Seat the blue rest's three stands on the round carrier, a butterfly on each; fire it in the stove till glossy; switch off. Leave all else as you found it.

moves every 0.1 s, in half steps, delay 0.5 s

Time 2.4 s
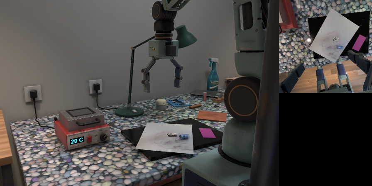C512 R523545474499600500582500558138e563443402

hold
R506514489500506500500
R515534473500516500500
R521552461500522500500
R525562454500526500500
R527562453499528498500
R524554456499524498500
R516536470500516500500
R508514488
R502502499
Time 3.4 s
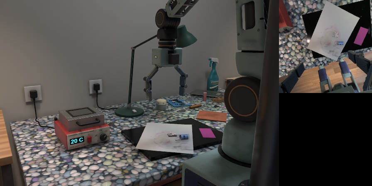C512 R527555466500600500590500544138e565443399

hold
hold
hold
B500498500
B501495500
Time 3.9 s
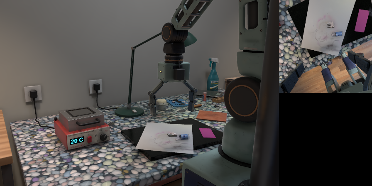C512 R531563460500600500595500532138e566442398

B501493500
B502491499
B502489499
B502487499
B502484499
B503482499
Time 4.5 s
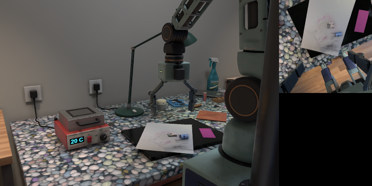C512 R531563461500600500595500533138e567442399

B504481499
B504479499
B504477499
B504474498
B504473498
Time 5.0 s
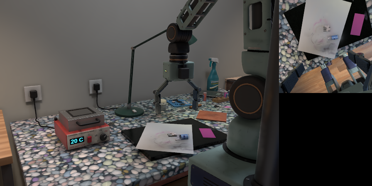C512 R537563466500600500595500532138e573442405

B504472498
B505470499
B506469499
B506467498
B505465497
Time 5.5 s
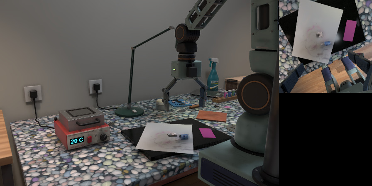C512 R546563475500600500595500532138e582442414

B505465498
B506464498
B507464498
B507462498
B506461498
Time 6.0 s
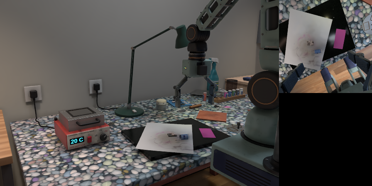C512 R559563487500600500595500531138e595442426

B506460498
B506461497
B507460497
B507460498
B507459498
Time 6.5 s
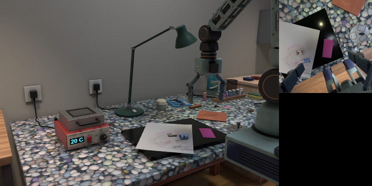C512 R574563502500600500595500530138e610442441

B506460498
B507460497
B507460497
B507460498
B506461498
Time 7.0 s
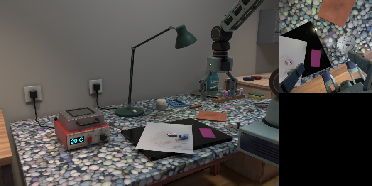C512 R591563518500600500596500530138e626442456

R499500498 B506462498
B506463498
B506463498
B506464498
B506466498
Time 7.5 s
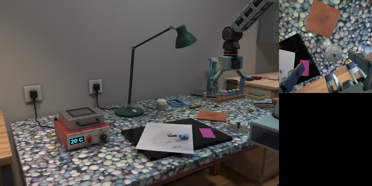C512 R608563533500600500596500529138e643442471

B506467498
B505467498
B505469498
B505471498
B505472498
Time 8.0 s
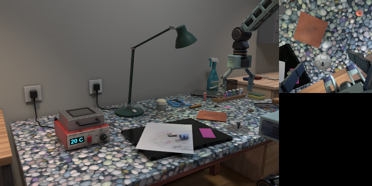C512 R624563547500600500596500528138e658442484

B504474499
B504476499
B504478499
B503480498
B503482499
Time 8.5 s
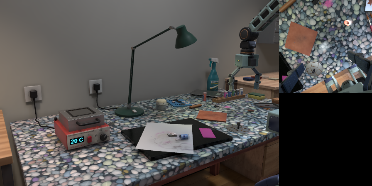C512 R637563559500600500596500527138e670442496

B503484499
B502486499
B502487499
B502490500
B501492500
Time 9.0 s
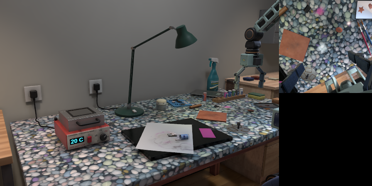C512 R647563567500600500596500527138e679442504

B501495500
B500497499
hold
hold
hold
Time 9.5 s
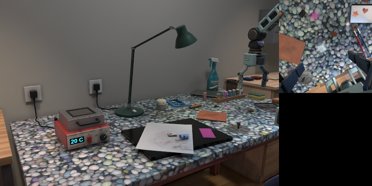C512 R652563572500600500596500527138e684442508

R496500501
R485504510
R468508521
R446512536503500501500
R428516546
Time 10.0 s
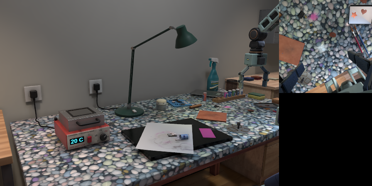C512 R653563572500600500596500526138e685442508

R417520552503500501500
R413520558504500500500
R413520558505500502500
R412520556
R411520559505500502500
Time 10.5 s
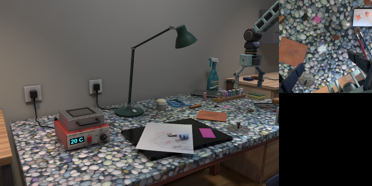C512 R645565578500600501596500526138e678444518

R411520559505500502500
R412518556506500504500
R411518559
R413520558505500502500
R414520560505500502500
